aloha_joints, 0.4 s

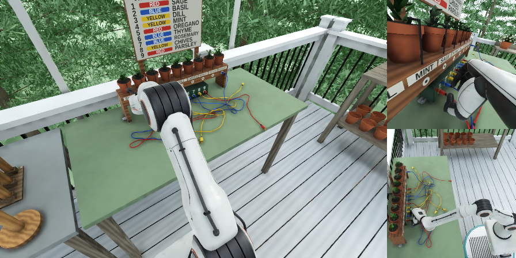R joints 4 44 83 -88 46 128, 847 -191 60, 48 -9 -87, 16 -97 19, 10, tips 24 44 155, 25 89 157, 9 61 104, -14 57 93, -31 56 81. Torso joints 471. Base. Head -33 44. Camera 12 112 721, 60 -39 -69, -54 -84 0
[0.071, 0.763, 1.451, -1.541, 0.806, 2.242, 0.07, 0.024, 0.044, 0.155, 0.025, 0.089, 0.157, 0.009, 0.061, 0.104, -0.014, 0.057, 0.093, -0.031, 0.056, 0.081, 0.471, 0.000, 0.000, 0.000, -0.571, 0.766]

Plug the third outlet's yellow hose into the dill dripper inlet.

[0.193, 0.570, 1.560, -1.259, 0.410, 1.900, 0.07, 0.024, 0.044, 0.155, 0.025, 0.089, 0.157, 0.009, 0.062, 0.105, -0.014, 0.057, 0.094, -0.030, 0.056, 0.084, 0.471, 0.000, 0.000, 0.000, -0.571, 0.767]
